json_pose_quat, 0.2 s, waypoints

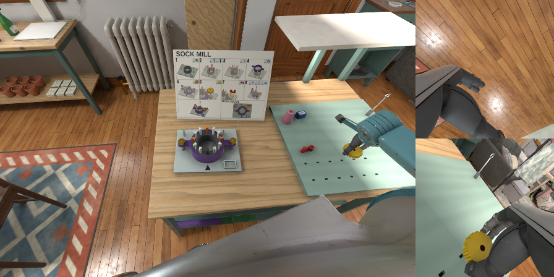R 252 -648 880, 0 -1 -100, 6 -100 1, 52, tips 15 12 124, 21 78 125, 4 79 125. L -258 381 640, -95 20 -25, -27 -9 96, 96, tips 15 12 123, 21 -106 124, 4 -106 125. Base. Head -21 54. Camera 113 -26 1428, 55 -21 -81, -36 -93 0
{"right": {"position": [0.252, -0.648, 0.880], "rotation": [0.006, 0.999, 0.031, -0.001], "gripper": 0.052, "thumb": [0.015, 0.012, 0.124], "index": [0.021, 0.078, 0.125], "middle": [0.004, 0.079, 0.125]}, "left": {"position": [-0.258, 0.381, 0.640], "rotation": [0.350, 0.539, -0.576, -0.505], "gripper": 0.096, "thumb": [0.015, 0.012, 0.123], "index": [0.021, -0.106, 0.124], "middle": [0.004, -0.106, 0.125]}, "base": [0.000, 0.000, 0.000], "head": [-0.364, 0.942]}

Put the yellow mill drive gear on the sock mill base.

{"right": {"position": [0.289, -0.598, 0.885], "rotation": [0.002, 0.988, 0.153, 0.002], "gripper": 0.037, "thumb": [0.016, 0.033, 0.121], "index": [0.021, 0.065, 0.123], "middle": [0.004, 0.069, 0.123]}, "left": {"position": [-0.259, 0.381, 0.640]}}
